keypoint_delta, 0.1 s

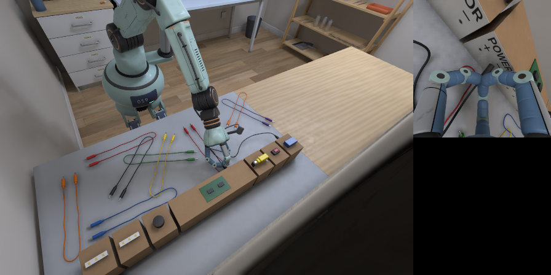R 97 598 352, 31 71 -63, -60 -37 -71, 0, tips 0 -9 132, 6 3 129, -7 6 133. Base. Camera 636, 5 78 63, 100 -6 0

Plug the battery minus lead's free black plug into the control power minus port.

R501500497506503505497497494t500517487i485491485m522486477 B500500500
